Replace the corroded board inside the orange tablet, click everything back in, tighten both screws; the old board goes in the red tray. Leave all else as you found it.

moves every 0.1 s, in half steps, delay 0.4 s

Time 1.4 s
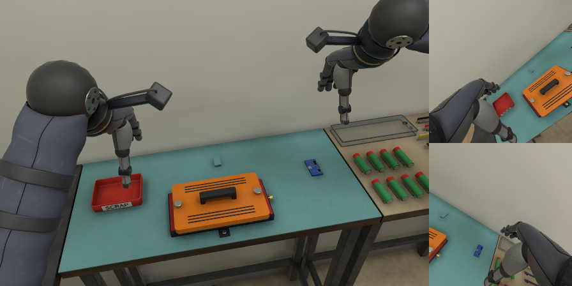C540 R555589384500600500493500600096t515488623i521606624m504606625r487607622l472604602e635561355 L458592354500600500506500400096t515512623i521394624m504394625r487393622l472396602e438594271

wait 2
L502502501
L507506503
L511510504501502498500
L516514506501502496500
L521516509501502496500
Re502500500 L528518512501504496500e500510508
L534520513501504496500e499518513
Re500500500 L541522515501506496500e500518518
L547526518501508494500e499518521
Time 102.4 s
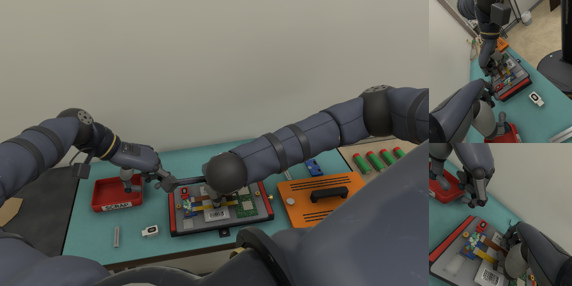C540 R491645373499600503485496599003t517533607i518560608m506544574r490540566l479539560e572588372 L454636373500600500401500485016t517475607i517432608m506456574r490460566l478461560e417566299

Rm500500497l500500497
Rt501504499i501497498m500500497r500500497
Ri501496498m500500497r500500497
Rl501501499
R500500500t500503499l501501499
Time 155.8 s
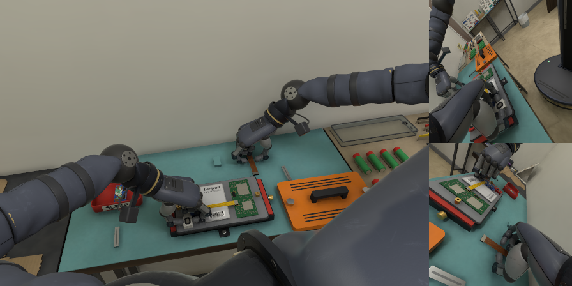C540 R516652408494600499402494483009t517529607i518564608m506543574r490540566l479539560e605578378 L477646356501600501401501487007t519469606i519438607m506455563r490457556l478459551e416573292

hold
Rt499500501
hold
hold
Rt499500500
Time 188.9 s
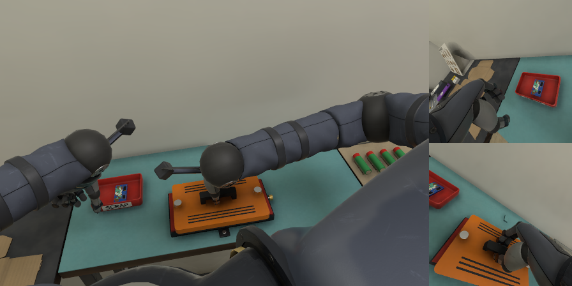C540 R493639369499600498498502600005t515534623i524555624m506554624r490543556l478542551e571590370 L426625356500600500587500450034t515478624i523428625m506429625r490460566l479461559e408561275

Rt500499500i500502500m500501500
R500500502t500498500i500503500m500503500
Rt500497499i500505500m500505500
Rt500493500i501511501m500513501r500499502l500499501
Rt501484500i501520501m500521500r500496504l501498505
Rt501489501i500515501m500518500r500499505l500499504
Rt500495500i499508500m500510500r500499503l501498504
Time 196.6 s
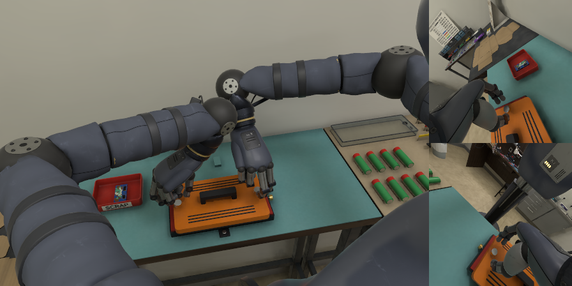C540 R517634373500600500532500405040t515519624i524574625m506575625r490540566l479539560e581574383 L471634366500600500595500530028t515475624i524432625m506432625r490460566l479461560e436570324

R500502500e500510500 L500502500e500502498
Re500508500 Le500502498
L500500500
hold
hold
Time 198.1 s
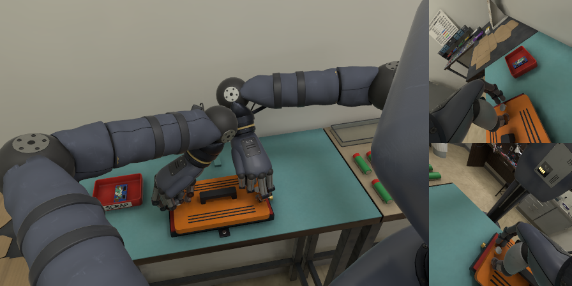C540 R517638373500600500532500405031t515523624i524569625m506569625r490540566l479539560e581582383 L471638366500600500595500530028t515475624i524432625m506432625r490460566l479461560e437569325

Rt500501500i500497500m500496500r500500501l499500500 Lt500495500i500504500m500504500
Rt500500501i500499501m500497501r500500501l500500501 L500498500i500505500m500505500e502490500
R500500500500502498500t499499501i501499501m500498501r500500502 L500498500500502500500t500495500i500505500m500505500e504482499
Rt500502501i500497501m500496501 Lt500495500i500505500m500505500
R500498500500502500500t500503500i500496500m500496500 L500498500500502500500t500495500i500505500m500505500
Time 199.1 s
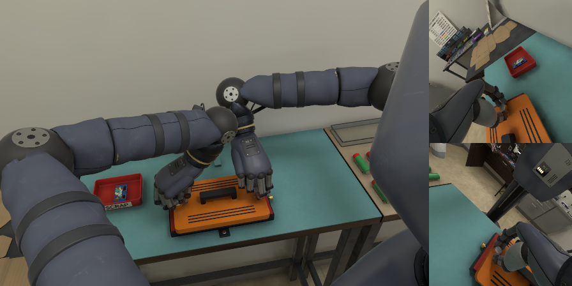C540 R517638373501600500531500405013t515532624i524561626m506561626r490540566l479539560e581583383 L471638366500600500596500528013t515467625i524440626m506439626r490460566l479461560e438567325

R502502500500586502500e575506505 L500500500500584500500t501486496i499506498m499507497
R502500500500604502500t501509497r500500497l501500497 L500500500502604500500r500500497l501500497
R500500500500608500500t501511497i499494498m500495498r500500497e602492496 L500500500502608500500t501485495i499506498r500500497
R500500500500608500500t502512496i499493498m500494498r500500497l501501498 L498500500500608500500l501499498e445482431
R500500500500606502500t502513496r500500497l500500498 L498498500500606500500r500500497l500500498
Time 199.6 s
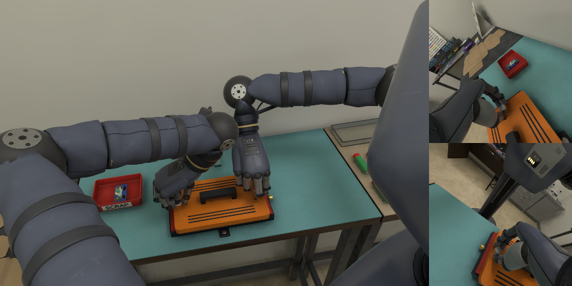C540 R517638373501600500506500400010t515534624i524559626m506559625r490540564l479539558e585583383 L471638366500600500600500502010t516466624i524442625m506441625r490460564l479461558e436566323

R500500502499598502500r500500497l500500498 L498498500502596500500t500485495l500500498e447492422
R500500500499588502500i499493497m499493497l500500498e550458486 L498500500502586500500r500500497l500500498
R498500500500580500500r500501498l500501498 L499500502502580500500
R500500500500574500500 L499498502502574500500e470498441
R500500500500570500500e513474495 L497498503500568500500t499485495r499499499l500499499
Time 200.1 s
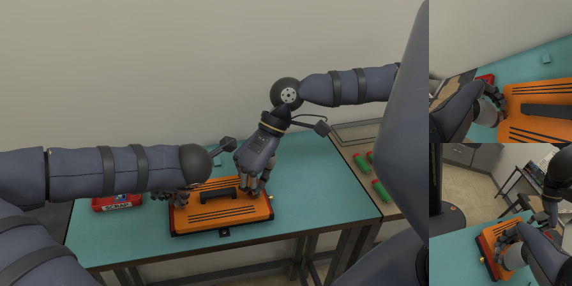C540 R517638373501600500420501439009t515534624i524558626m507559625r490540560l479540554e610580382 L471638366500600500558499418008t516466624i524443625m505442625r491460560l479460554e423561308

R500500500500566500500t502513496r499501499l500501499e506508499 L499500502500564500500
R500500500500560500500 L499500502500560498500
R500500502500556500500 L499500502500554498500i498506498r500499499l500499499
R499500502500554500500t503512496i498494498m500495498r500501499 L499500502500552498500
R499498502500554500500t502508498i498496499m500496499 L499500504500552500500
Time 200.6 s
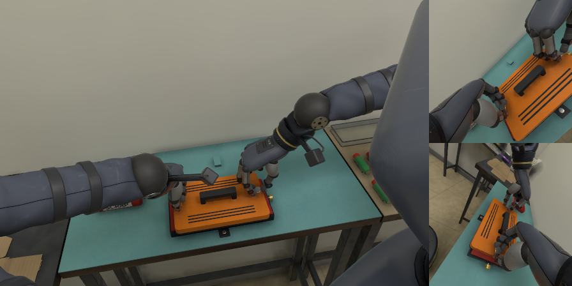C540 R517638373501600500400501505009t515534624i524558625m506559625r491541558l479541552e618570380 L471638365499600500491500400008t516466624i524443625m505441625r490460558l479460552e414560291

R499498502500554502500r500501499 L499500504500552500500t499486495r500499499e488532495
R499500502500554500500t501510497i499494498m500496498r500501499 L499500504500552500500e482562494
R498500500500554500500t501509497i499495498 L499500504500554498500
R500500502500560500500t501511496i499495498 L499500504500560498500
R500500502500572500500t502512496i499495498m500496498e429508511 L499498504500572498500
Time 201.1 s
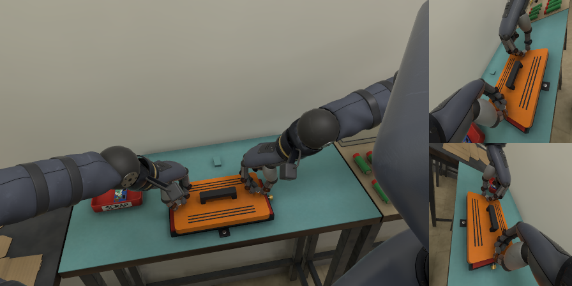C540 R517638373500600500415501553010t516534624i524559625m506558625r490542556l478541551e616574381 L471638365499600500444500417008t516466624i523443625m505442625r490459557l478458551e414557288

R499500502500584498500 L499498504500584498500
R499500502500596498500t501512496i499494498e400508505 L501500504498596500500t497485495r500499500e528526567
R500500502498604499500t501513496i499494498m500495498 L501500504498604500500
R500500502500606498500e390444489 L503498503498608500500e549514587
R500500502500608498500t502514496e393412480 L503498503498608499500
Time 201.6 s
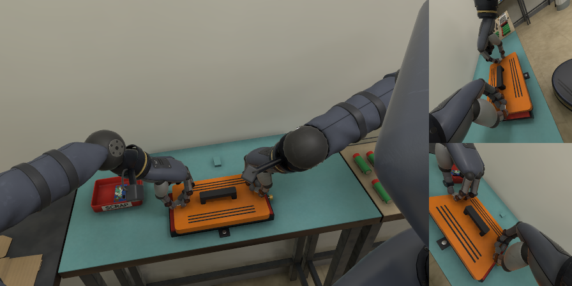C540 R517638373499600500458500591009t516534624i524558625m506558625r490543556l478541551e603577383 L471638365500600501408500461008t516466624i524442625m505442625r490458556l478458551e411570290

R500500502500610498500e410420474 L503498503500608498500
R500500502498608499500e430444473 L505498503498606500500
R502500501500588498500e445454474 L505498503499588502500
R502500500500562498500e450428464 L504498501499564502500
R502500501498538500500e460420462 L504498501498538500500t498487496m501507497
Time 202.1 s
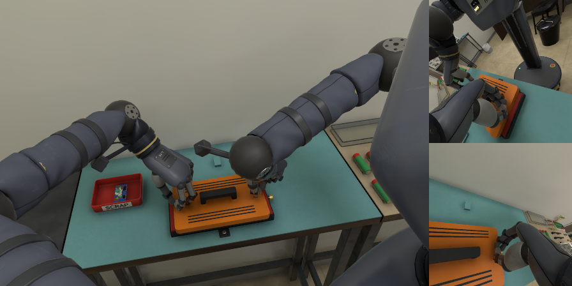C540 R517638373499600500550500587009t515534624i524558625m506558625r490543556l478541551e577570382 L470638366501600501415500553008t515465624i524442625m505441625r490457556l478458551e421575309

hold
hold
Rt502510497i499496499m500496498
Rt502509497i499497499 Lt498488496
Rt501504499i500499500m500498500 Lt499495498i499503499m500503499
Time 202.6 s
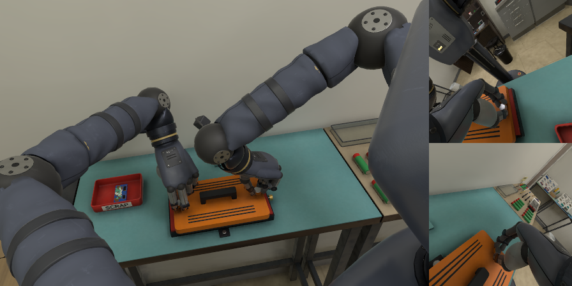C540 R517638373500600501590500543009t515534624i524558625m506558625r490543556l478541551e562553373 L470638366501600500460500592009t515465624i524442625m506440625r490457556l478458551e432575321

R500500502500498500500t499500500i500500499m500501500 L504498501500498500500t500501500i500499500m500499500
R500500502500496500500t500499500i500502500m500502500 L504498501500496500500t500502500i500498500m500498500
R500500502500490500500t500498500i500503500m500503500 L504498499500490500500t500503500i500497500m500497500
R502500500500462500500t501497500i500504500m500504500 L502500500500460500500t500503500i500497500m500496500
R502500500500422500500t501496500i500505500m500505500r500499502l500499502 L500500500500422500500t500505500i500494500m500496500r500502502l500501502e460502460
R500500498498398500500t501496500i500504500r500498506l500499503e551496517 L498500499500400500500t500503500r500501504l500501503
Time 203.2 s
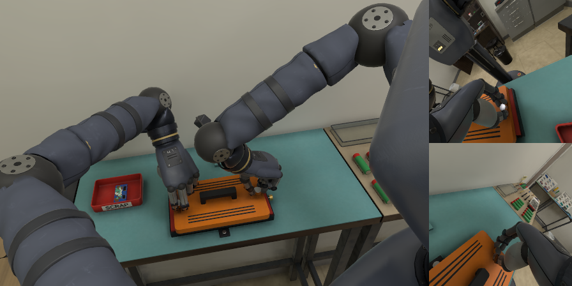C540 R517638373500600500590500544012t514532624i524558625m506559625r490543556l478541551e561552373 L471638366501600500459500591012t515467624i524441626m507439626r490457556l478458551e433575321

R499498496498392500500t500498499r500499505l501497504e574522534 L500498498500394500500r500501503l501503504
R500498500500394502500t499500500r500499503l501499505e587532537 L502498500500392498500r500501506l501501505
R502502501500394502500t500501500i500501500r500500502 L502500500500390498500
R502502500500392502500r500500502l500500503 L500500498500390500500i500501500r500501504l500500503
R500498498500392502500r500500502e599488503 L498498499502392500500
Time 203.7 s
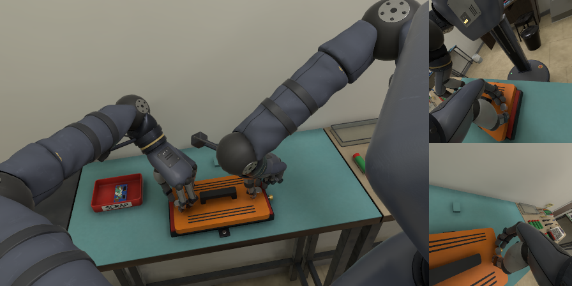C540 R517638373500600500558500581022t515528624i524564625m506565625r490542558l478541553e567550374 L471638366500600500421500562022t515472624i524435626m507435626r490459558l478459553e425575314

R501498498500406502500r500500502l500500502 L500498498501406498500r500500502l500500502
R502498500500424502500r500500502 L502498500501422498500e491454463
R502502501500434500500r500500502 L502502500500432500500
R500502502498438500500e547490491 L500500500500438500500e508440492
R500500502499444502500r500499501 L501500498500442500500e507456494
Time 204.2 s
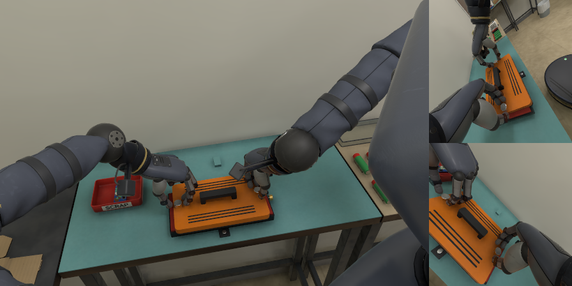C540 R517638373500600500456500590023t515528624i524566625m506565625r490541563l479539559e591553380 L471638366499600500409499459023t515472624i524434626m507434626r490460565l479461559e413571293

R500498500500446502500 L501498498500446500500e498492492
R500500500500446500500 L501500498500446500500e492526494
R500500500498450500500 L498500500500450500500e491540498
R500500500498462500500 L497500503502460500500
R500500500500472500500 L499500502502468500500e497528503
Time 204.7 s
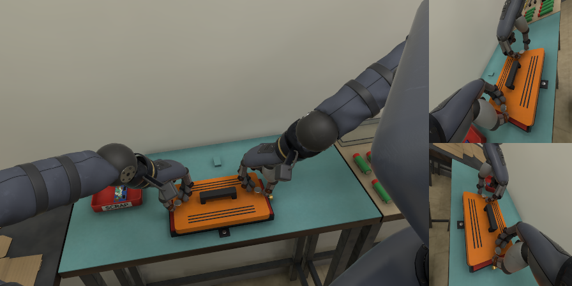C540 R517638373500600500413500550023t515528624i524566625m506565625r490540566l479539560e606550378 L471638366500600500447500415023t515472624i524435626m507434626r490460566l479461560e413559288

R501502498500474500500e456448478 L502500500500472500500e497528505
R498500500500474500500e459456481 L502500500500474500500
R497498505502476500500 L498498500500474500500e500522508
R499498502500476500500 L500500500500474500500
R504500501498474500500 L502500501500476500500
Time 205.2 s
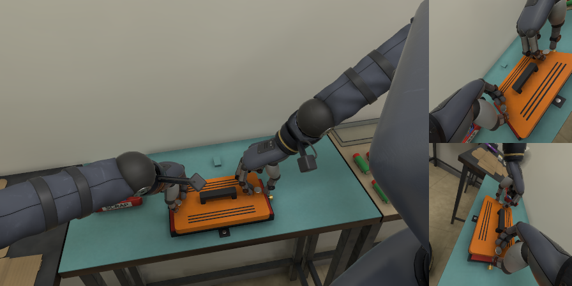C540 R517639373500600499401501515023t515528624i524566625m506565625r490540566l479539560e604541374 L471638366500600501482501402023t515472624i524435626m507434626r490460566l479461560e411566287

R504500501500470500500e551586525 L504500501500472500500
R500500500502454500500e545610526 L500500500498454500500
R498500499500436500500e533628525 L498500499498436500500
R502502501500424500500 L500500502500426500500
R505502503500410500500 L502502501500412500500e548504581
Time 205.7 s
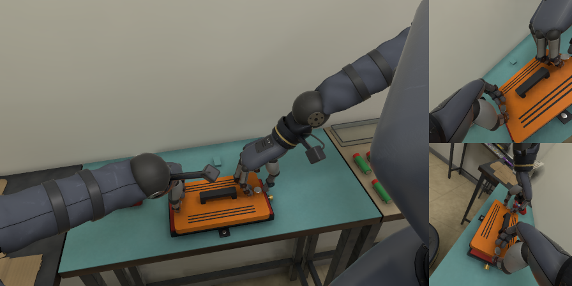C540 R517638373501600499400501492023t515528624i524566625m506565625r490540566l479539560e607546376 L471638366500600501506501400023t515472624i524435626m507434626r490460566l479461560e411571289

R500500500500398502500 L502500500498398500500e561494592
R498500499498392500500 L498500499498392500500
R498500499500390500500 L500500500498392500500e570480578
R498500500502390500500 L502502500496394501500e576446570
R500500500502398500500 L500498500497398503500e577428558
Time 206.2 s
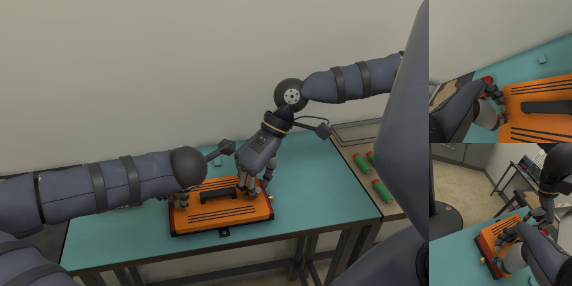C540 R517638373501600500427501431023t515528624i524566625m506565625r490540566l479539560e610572382 L471638366501600501567500425023t515472624i524435626m507434626r490460566l479461560e418572303

R500500500501418498500e423488496 L500496500499418502500e556448536
R500502500501444498500 L500498500500442500500e536472520
R498500500501472498500 L500500498500470500500
R500500500
R502500500502498500500
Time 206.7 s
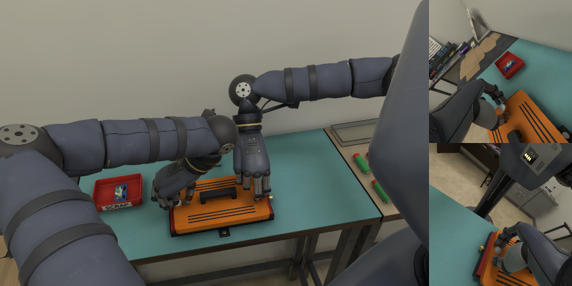C540 R517638373499600499514499401023t515528624i524566625m506565625r490540566l479539560e587578384 L471638366500600500599500511023t515472624i524435626m507434626r490460566l479461560e436564323

hold
R500500500
Rt500505500i500496500m500495500 Lt500495500i500506500m500506500
R500500500500502500500 L500500500500502500500
Ri500496500m500495500 Lt500495500i500506500m500506500
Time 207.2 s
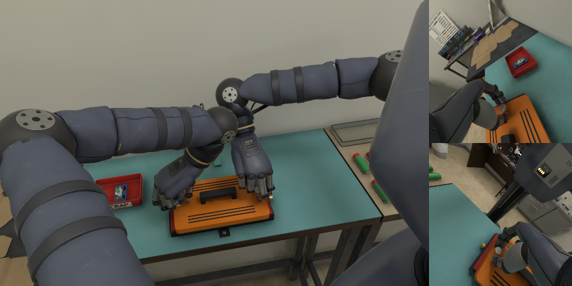C540 R517638373500600500533500406023t515528624i524566625m506565625r490540566l479539560e580577383 L471638366500600500595500530023t515472624i524435626m507434626r490460566l479461560e441560325

R500500500500504500500t500504500i500496500m500495500 L500498500500502500500t500495500i500506500m500506500
R500500500500504500500t500504500i500496500m500501500 L500498500500504500500t499500500i500506500m500501500
R500500500500506500500t500499500i500496500m500501500 L500500500500508500500t500498499i499503499m500503499
R500500500500518500500i500495500 L500500500500518500500t500492497i499503498m499505497r500500499l500500499
R500500500500554500500t500506499i499499500m500496499l500500499e542492504 L502500500500554500500t501486496i498505498m499507497r500500497l500500497
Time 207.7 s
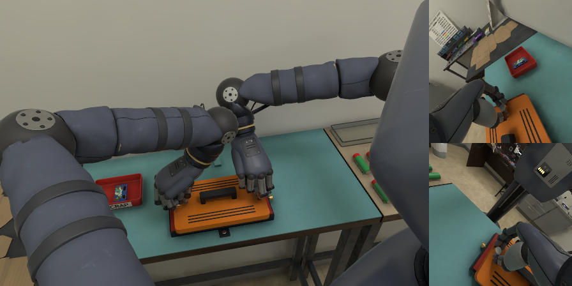C540 R517638373500600500532500405014t515532624i524561625m506561625r490540566l479539560e580577383 L471638366500600500596500529013t515468625i524441626m507440626r490460566l479461560e441560325

R500500500500588500500t501511497i498497498m500494498r500500497l500500497 L502500500500588500500t501488496i499505498l501500497
R500500500500606500500t501512497i498496498m500494498l501500497 L500498500500604500500t500489497r500500497e456474455
R500500500500608502500t501512496i499494497m499493497r500500497 L500498500500606500500t500488496i499507497r500500497l501499498
R500498500500608502500t501513496r500500497l501501498e594476490 L500500500500608500500t500487496m500507497l500500498e441482432
R500498500500606502500t501513496i499493498m500493497r500500497l501500498 L498498500502606500500t500485496r500500497l500500498
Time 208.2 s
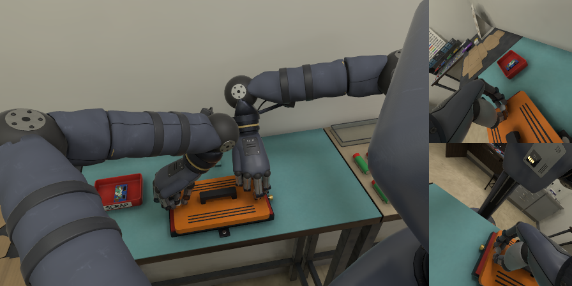C540 R517638373501600500504500400011t515534624i524559626m506561625r490540566l478539559e585576383 L471638366500600500600500500009t516467624i524443626m506441626r490460564l478461558e439559324

R498498500500598502500t501512496i498494498r500500497l500500498e562454483 L500498500502598500500t500485495l500500498
R498498500499590502500t502513496r500500497l500500498e535434483 L500500500500590500500r499500497l500499498e442520421
R498498500498574500500l500500498e510420483 L498498500500574500500
R498498500500556500500m499493497r500501498l500501498 L498498500502556500500r500499498l500499498
R498498500500546500500l500501498 L499498502502544500500
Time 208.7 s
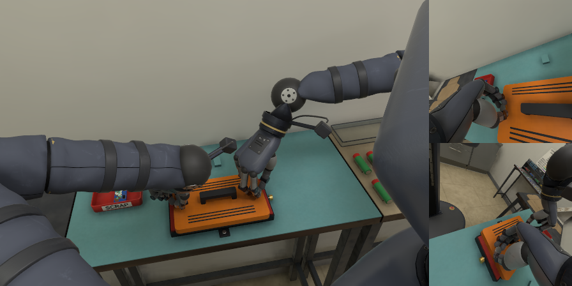C540 R517639373501600501425501434009t515535624i524559625m506560625r490540561l479540555e609571382 L471638366500600500563500423009t516467624i524444625m506442626r491460560l479460555e425554308

R498498500500542502500t501512496r500501498 L499498502500540498500
R500498500500540500500t501514495r499501499l500501499 L499498502500538498500t499486495r499499499l500499499
R500498500498540500500t500510497i499495499m500496498r499501499l500501499e497490497 L499500502500540500500
R498500500498544500500t500509497i500496499r499501499e524544513 L500500502500544500500
R500500502500548500500t501511497m500495498r500502499e529568518 L500500502500546500500r500498499
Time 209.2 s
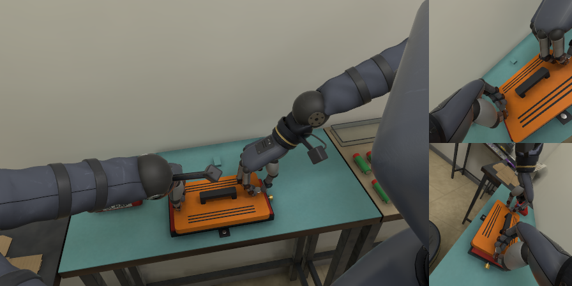C540 R517639373501600500400501495009t515534624i523559625m506559625r491541558l479541552e611553378 L471638366500600500502500400009t516466624i524443625m506442626r490459557l478459552e415557293

R500498502500548500500t502512496i499496498e518568516 L500500500500546500500
R499498502500548500500t501510497i499497499e505554513 L498498500500546500500e507486503
R499498502500548500500 L499498502500546500500e493518497
R499498502502550500500i499496499 L499498502500548500500e479556491
R499498502502550500500t501512496i499495498 L499500502500550500500e478574493
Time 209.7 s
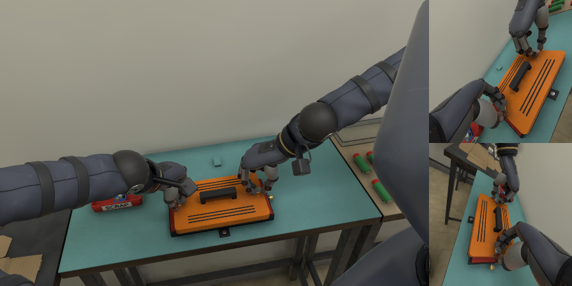C540 R517639373500600499406501534009t514534624i524558625m506560625r490542556l478542551e611554378 L471638366500600500462500407009t516467624i524444625m506442625r490457556l478458551e415554289

R499498502500550500500t501510497i499496499 L499500502500550500500
R500500502500558500500t501513496 L500498502500558500500
R500500502500572500500t501514495i499495498m500494497 L500498502498574500500t497485495
R499500502500586498500t501515495e411506507 L499498502498586499500
R499500502500598498500e400496501 L500500502498596499500
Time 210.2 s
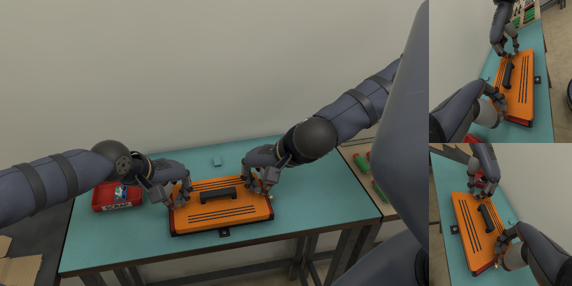C540 R517638373500600500430500571009t515534624i524558625m506559625r490543556l478542551e608562381 L471638366500600501427500432009t516466624i524443625m506442625r490457556l478458551e412561288

R501500504500604498500e398498493 L500500502500604500500
R501500504500608498500 L502498501500610500500
R501500504500608498500e422518490 L503498503498610500500e559508585
R502500501500608498500e426484481 L503500503498610500500
R502500501500604498500e432464475 L502498501499604502500
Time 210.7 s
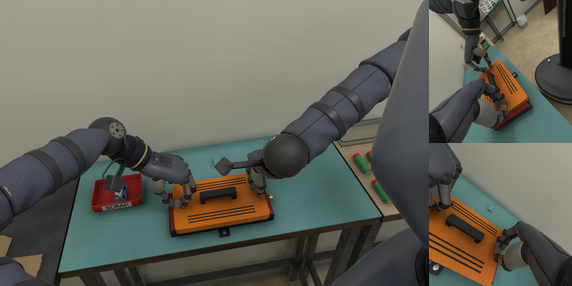C540 R517638373499600500488500599009t514534624i524558625m506559625r490543556l478542551e589564383 L471638366500600500401500490008t516466624i525443625m506442626r490457556l478458551e414573297

R502498501500584498500e449458475 L504498501499584502500t498487496i498508498m500509496
R502500500498558499500e452424462 L504498501499560502500
R502500501498532500500e465424463 L504498499499532502500
R502498501498514500500 L502498500499512502500
R502498501498504500500
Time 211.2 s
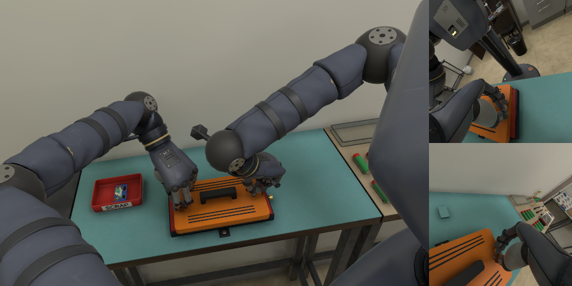C540 R517638373500600501580500560009t514534624i524558625m506559625r490543556l478542551e568563379 L471638366501600501442500582008t516465624i525443625m506441626r490457556l478458551e428575317

Rt503510497i499498500m500495498
Rt502509498m500496499 Lt498489497i498506498m499507497
Rt501504499i500499499m500498499 Lt499496499i499502499m500503499
R502500501500498500500t499500500i500500499m500501500 L502500501500498500500t500501500i500499500m500499500
R502500501500494500500t499498500i500502500m500502500 L502500501500494500500t500502500i500498500m500498500
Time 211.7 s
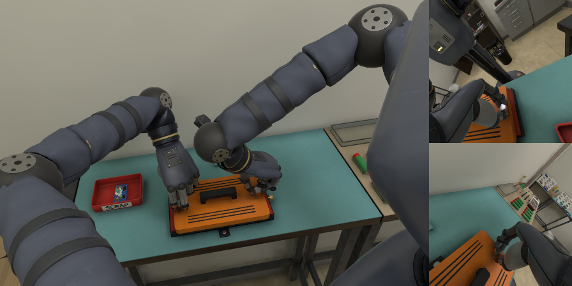C540 R517638373500600500590500543009t514534624i524558625m506559625r490543556l478542551e561552373 L471638366500600500460500592008t515466624i525443626m507441626r490457556l478458551e433575322

R502500500500486500500t500498500i500503500m500503500 L502500500500486500500t500503500i500498500m500497500
R502500500498454500500t500497499i500505500m500504499 L502500500498454500500t500504500i500497500m500496500
R502500500498416500500t501496499m500504500r500499502l500499501 L502500500498416500500t500504500i500492499m500495499r500501502l500500502e457502457
R500500498500396500500i500504501r500498506l501498505e555502522 L500498498500396500500i499493499r500502506l501502505
R499500496500392500500r500499504l500499504e577536537 L499498496500392500500i499496499r500502504l501503505
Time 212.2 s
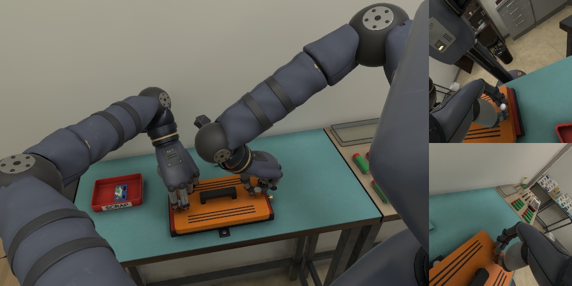C540 R517638373500600501589500545014t514531625i524559625m506561625r490543556l478542551e561552373 L471638366500600501457500590013t515468624i525440626m506439626r490457556l478458551e432575321

R500500500500394502500t500500501m500501500r500499503l500499503e590534534 L500500498500392500500i499500500r500503504l501502505
R502498501500394502500r500498504l501498503 L500500500500392500500r500502504l500500503
R502498500500392502500 L500498498501392498500m500501500l500500502e455480416
R500498498500394502500l501499502 L500498498501394498500i500501500l500500502
R501500498500410502500r500500502l500500501e588494498 L501498498501408498500r500499501e481458445
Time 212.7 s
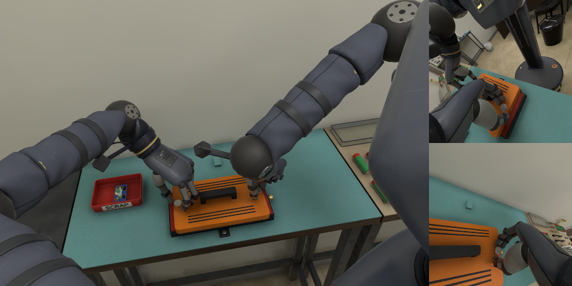C540 R517638373500600499528501596023t515527624i524565626m506565625r490541561l478540555e572552377 L471638366500600500405500532023t515472624i524433625m506434625r490459561l479461556e421575309

R502500500500428502500 L504500499500426500500r500499501e494446466
R500500502498436500500r500501501l500501501 L502500500500436502500r500499501
R500500502498440500500r500501501 L500500500500440500500e511438493
R500500502500446502500l500501501 L500498498500446500500r500500501e512452499
R502500501500450502500 L501498498500448500500e501488496
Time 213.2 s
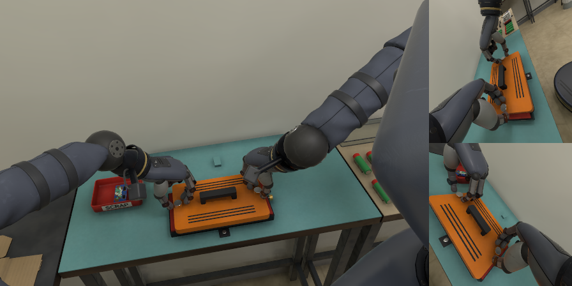C540 R517638373500600500442500581023t515527625i524565626m506566625r490539565l479538558e596552380 L471638366500600500417500444023t515472624i524434625m506434625r490460565l478461559e412568290

R502500500500450500500 L502500500500448500500e493520496
R498500500498452500500 L498500500500450500500e489538496
R498500500498462500500 L496500501502460500500
R500498500500470500500 L498500500502470500500e494530499
R501502496500472498500 L502500501500474500500e495530503
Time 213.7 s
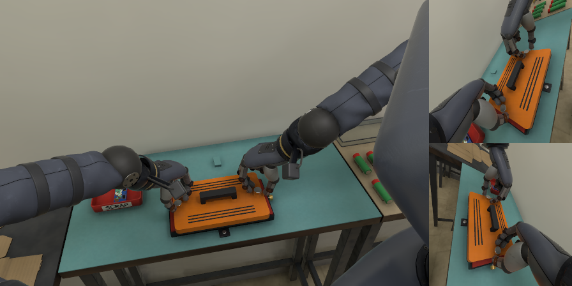C540 R517638373500600500409500542023t515527625i524565626m506566625r490540566l479539559e607550377 L471638366500600500455500411022t515472624i524434625m506434625r490460566l478461560e413557288

R500500500500474500500e454450478 L502500500500474500500
R497498505502476501500 L500500500500474500500e497524507
R499498502500474502500 L500500500500474500500
R504502501498474500500 L502500501500474500500
R505500503500470500500e549584525 L503498503500470500500
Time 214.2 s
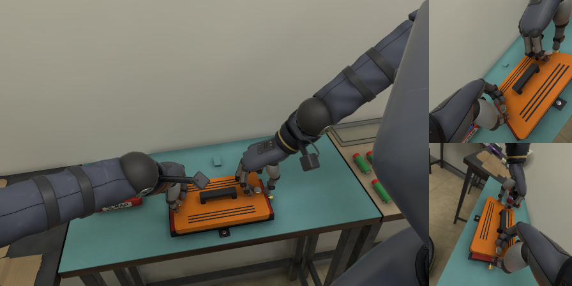C540 R517639372501600499401501510023t515527625i524565626m506566625r490540566l479539559e601538373 L471638366500600500486500401022t515472624i524434625m506434625r490460566l478461560e411565288

R500500500502454500500e545610526 L500500500498454500500
R498500499500436500500e533630525 L498502499498436500500
R502502501500424500500 L500502500500426500500
R503502503500410500500 L502500501500412500500
R500500500500398500500 L502500500498398500500e561494590
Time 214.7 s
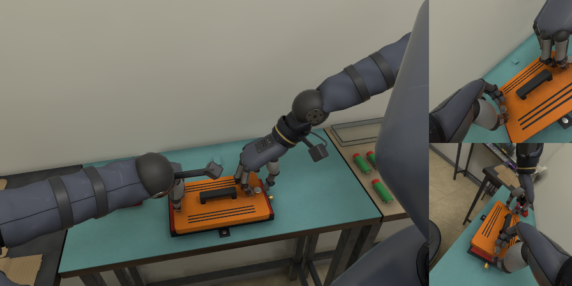C540 R517638373500600500401500488023t515527625i524565626m506566625r490540566l479539559e609551377 L471638366501600501509501400022t515472624i524434625m506434625r490460566l478461560e412569291

R498500499500392500500 L500500500498392500500
R498500499500392500500e406518510 L500500500499392502500e568488578
R500500500500392500500 L501500498496392501500e574460569
R500500500502396500500 L500498500498398500500e573440555
R500500498502418500500e422490494 L500498500498418500500e556454536
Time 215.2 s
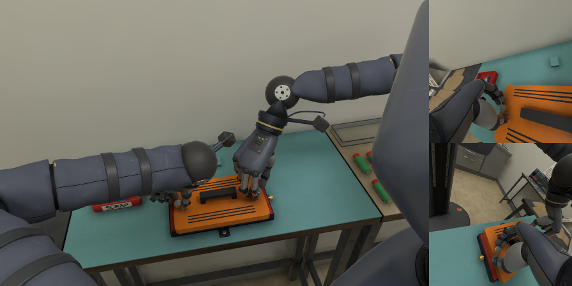C540 R517638373501600500442500418023t515528625i524565626m506566625r490540566l479539559e606575383 L471638366501600501580500440022t515472624i524434625m506434625r490460566l478461560e421570308

R498500500503444497500 L500498500498444500500e540470523
R499500502503470497500 L500498500498472500500
R500500500 L500498500500490500500
hold
hold
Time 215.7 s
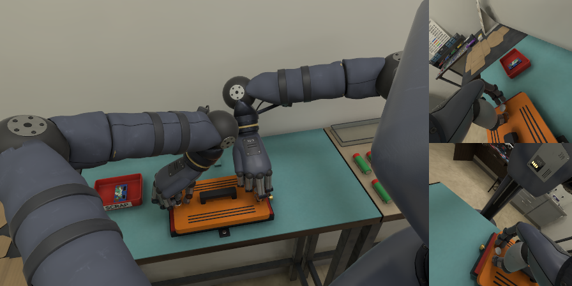C540 R517638373499600499524499403023t515528625i524565626m506566625r490540566l479539559e584577383 L471638366500600500598500522022t515472624i524434625m506434625r490460566l478461560e438561324

R500500500500502500500t500506500i500494500m500495501 L500500500500502500500t500495500i500504500m500505500
L500500500500504500500
R500500500500504500500t500507500i500494500m500495500 Lt500495500i500505500m500505500
Rt500506499i500494499m500493499 L500500500500504500500t500495500i500505500m500505500
R502500500500506500500t500501499i500499499 L500500498500506500500t499500500i500505500m500501500
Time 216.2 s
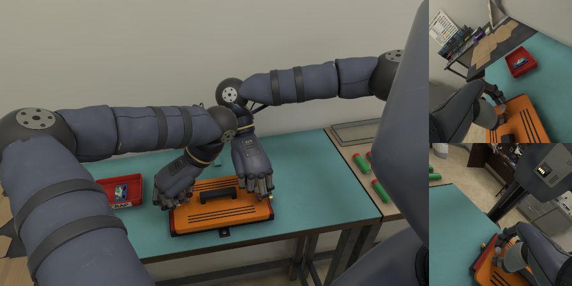C540 R517638373501600500533500405023t515528625i524565626m506566625r490540566l479539559e580576383 L471638366500600500596500530022t515472624i524434625m506435625r490460566l478461560e441560325

R500500500500516500500t501505498i499497499m500498499 L500500498500516500500i500505500
R500500500500550500500t502512497i499496499m500497498r500500498l500500498e542496504 L500500500500550500500t500496499i500501500m500502499e489484486
R500500500500586500500t502517495i498493498m499494496r500500497l501500497 L500500500500586500500t501489497i499502499m500505498r500500499l501500499
R502500500500604502500t502514496m499494497r500500497e595492502 L502500500500604500500t501485496i499504498m500507498r500500497l501500497e459474456
R500500500500608502500t502514496m499493497r500500497l501501497 L500500498500606500500t500483494i499506497m499508497
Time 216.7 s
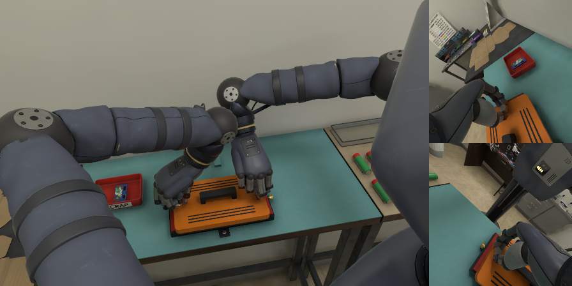C540 R517638373501600500530500404011t514533625i524559625m507559626r490540566l479539559e581576383 L471638366500600500597500526012t515467625i524441626m506440626r490460566l478461560e440559325

R500498500500608500500t503515495i499492497m500493497r500500497e594478490 L498500499502606500500t500485495r500500497l501500497e443482433
R498498500500606500500r500500497l500500498 L498500500502606500500t499485495r500500497
R498498500500598502500r500500497l500500498e568458484 L498498500500598500500r500500497l500500498
R498498500500592502500e541436482 L498498500500590500500r500500497l500500498e438524420
R498498500500578502500r500501497l500501498e514418482 L496500501502576500500
